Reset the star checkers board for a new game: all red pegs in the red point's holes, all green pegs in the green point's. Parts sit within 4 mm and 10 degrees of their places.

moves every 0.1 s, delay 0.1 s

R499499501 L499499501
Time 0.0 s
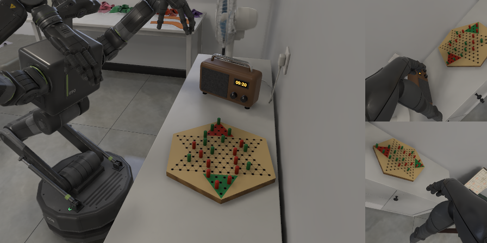C535 R430585431500600500588500452096t515488623i521606624m504606625r487607622l472604602e357576399 L493574499500600500412500548096t515512623i521394624m504394625r487393622l472396602e474564580

B504500504
B515500515
B530501528
B542501540
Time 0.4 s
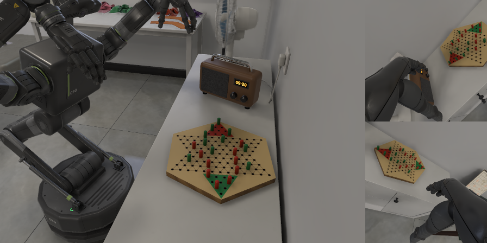C535 R435585432501600500589499454096t515488623i521606624m504606625r487607622l472604602e361576398 L495573501501600500411501546096t515512623i521394624m504394625r487393622l472396602e475564580

B548502545
B547502545
B542502540
B531501530
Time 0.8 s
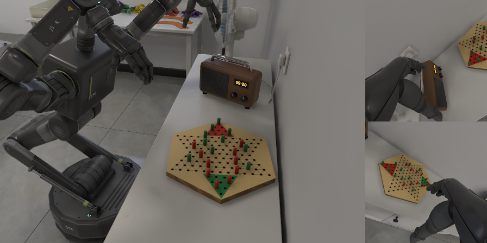C535 R468586433499600500594501466096t515488623i521606624m504606625r487607622l472604602e395577390 L519575509499600500406499534096t515512623i521394624m504394625r487393622l472396602e485565586

B516501516
hold
hold
hold
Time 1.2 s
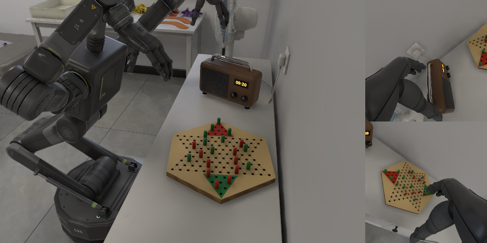C535 R476585435500600500595500470096t515488623i521606624m504606625r487607622l472604602e410576388 L524574514500600500405500530096t515512623i521394624m504394625r487393622l472396602e489564589

hold
hold
hold
hold
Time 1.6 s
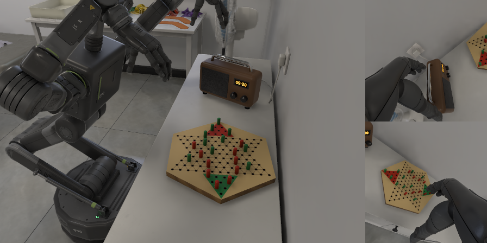C535 R476586435499600500595501470096t515488623i521606624m504606625r487607622l472604602e410576388 L524574513500600500405500530096t515512623i521394624m504394625r487393622l472396602e489564589

hold
hold
hold
hold
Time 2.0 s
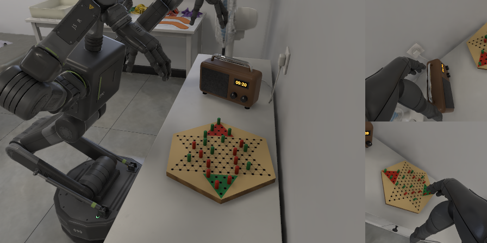C535 R476585435500600500595500470096t515488623i521606624m504606625r487607622l472604602e410576388 L524574513500600500405500530096t515512623i521394624m504394625r487393622l472396602e489564589

Ri499500500m500491500r500498500
Ri497500500m500470494r500475500l501490505
Ri495500500m501448474r501445484l504460505
Ri495500500m502451454r502442458l507439483
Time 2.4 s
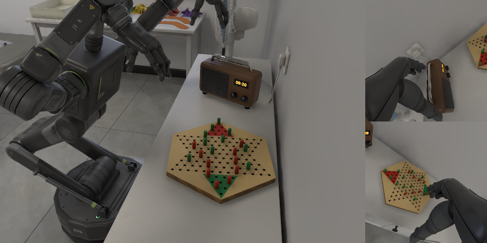C535 R476585435500600500595500470091t515488623i519606624m504583622r487588622l473597606e410576388 L524574513500600500405500530096t515512623i521394624m504394625r487393622l472396602e489564589

Rm502473459r502465448l506451456
Rr501489468l503479457
Rm500499493
Rr501500498l500501492
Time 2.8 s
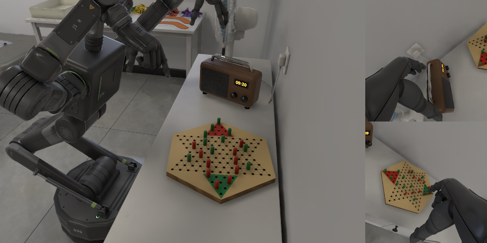C535 R476585435500600500595500470072t515488623i515605624m506544576r490540571l479538565e410576388 L524574513500600500405500530096t515512623i521394624m504394625r487393622l472396602e489564589

Rt500502501i500492502r500501496
R501499500t500508502i500486502r500501496l500500498
R504499500t500512501i500484501
R510499498t500513501i500489500
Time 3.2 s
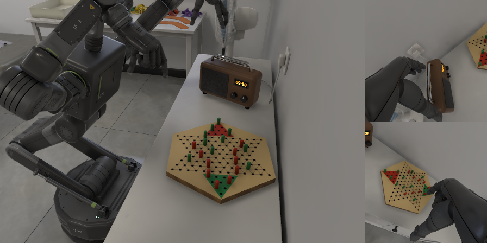C535 R476585435500600500595500470062t515492624i515594626m506544575r490540567l479539560e410576388 L524574513500600500405500530096t515512623i521394624m504394625r487393622l472396602e489564589

R515500497500499500500t500509500i500490500
R522502495i500489500
R528504493t500503498i500489500
R531508493500499500500t500508500i500488500
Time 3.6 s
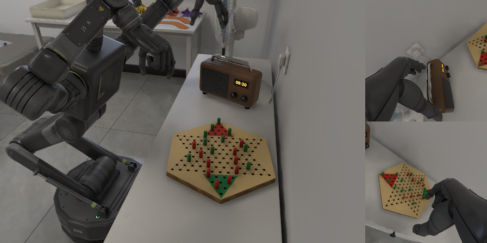C535 R484586433499600500596501471043t515504625i515579626m506544575r490540566l478539560e414577389 L524574513500600500405500530096t515512623i521394624m504394625r487393622l472396602e489564589

R532511493t500511500i500488500
R531514492500499499500t500511500i500492500e512505501
R530517492499499499500t500510500i500494500
R527520493499499499500t500510500i500496500
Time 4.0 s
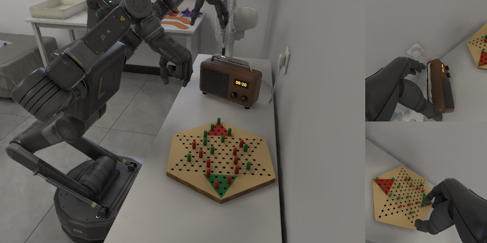C535 R498592429499600500596501472024t515516625i515567626m506544575r490540566l478539560e420579390 L524574513500600500405500530096t515512623i521394624m504394625r487393622l472396602e489564589

R525523494500499500500t500511500
R524526495500499499500t500503499i500495498m500500499
R522527495500499499500t501515496i502484495m500500497r500500498l501501498
R519529495t500504500i500501500m501500500r500500499l501500500
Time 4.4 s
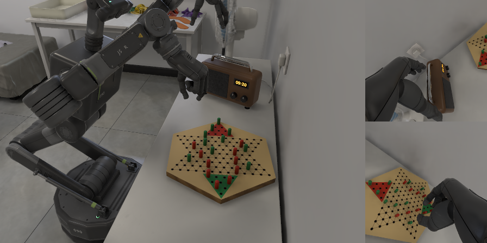C535 R509602426500600500597500474011t515526624i516561625m506544574r490540566l478539560e425583390 L524574513500600500405500530096t515512623i521394624m504394625r487393622l472396602e489564589

R517530496500499500500t500508499i500496499m501500500r500500499l500500499e507512498
R516531496t499496501i498509502m500500501r500500501l500500501e506511498
R515531497500499499500t499497501i499506501e507513498
R513531497500499499500e506515497
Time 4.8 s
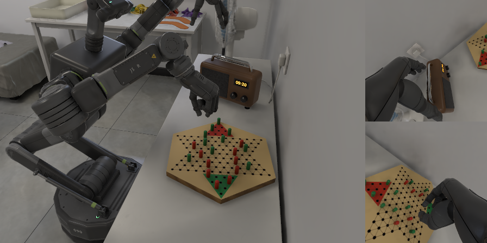C535 R517615424499600500597501475005t515532623i516560624m506544574r490540566l479539559e429588389 L524574513500600500405500530096t515512623i521394624m504394625r487393622l472396602e489565589

R511534497500498500500e506515497
R510531498e504511498
R508529498e504513498
R506525499e505511499
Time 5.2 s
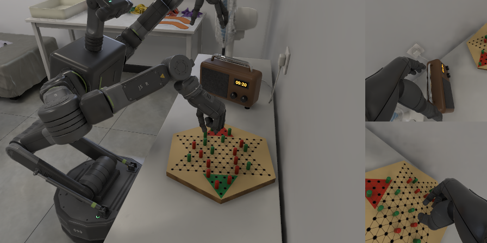C535 R522630423499600500597501477009t515529624i515563625m506544574r490540566l479539560e431593388 L524574513500600500405500530096t515512623i521394624m504394625r487393622l472396602e489564589

R505518500500499499500
R502510500
R500505500
hold
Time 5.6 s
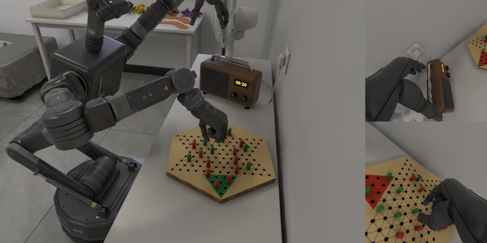C535 R524637422500600500598500478009t515529624i515563625m506544574r490540566l479539560e431597387 L524574513500600500405500530096t515512623i521394624m504394625r487393622l472396602e489564589

R500500501
hold
hold
hold
hold
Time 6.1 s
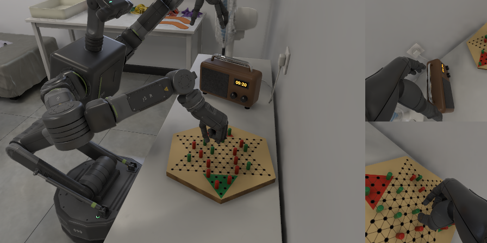C535 R524637422500600500598500478009t515529624i515563625m506544574r490540566l479539560e432597387 L524574513500600500405500530096t515512623i521394624m504394625r487393622l472396602e489564589

R498497501
hold
R499497501
R499498501
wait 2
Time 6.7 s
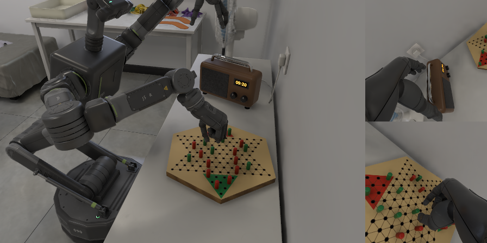C535 R524637422500600500598500478009t515529624i515563625m506544574r490540566l479539560e432597387 L524574513500600500405500530096t515512623i521394624m504394625r487393622l472396602e489564589

R500504500
R500509500
R500512500
R500512501
